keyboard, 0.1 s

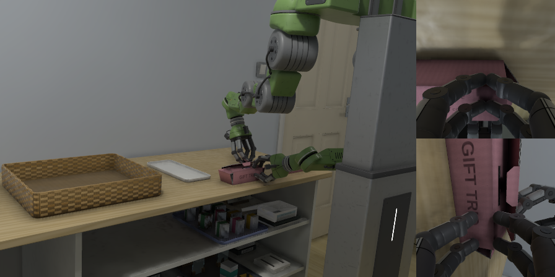R 230 396 1555, -58 38 72, -23 -92 30, 17, tips 19 -16 147, 18 16 147, -18 16 147, -18 -17 147. L 180 373 1616, 26 91 -32, 78 0 63, 0, tips 18 7 146, 18 -6 146, -18 -6 146, -18 7 146. Base. Camera 1242, 1 18 98, 100 -6 0

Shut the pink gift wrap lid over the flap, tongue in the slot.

R> r1 s1 i1 j1 x14
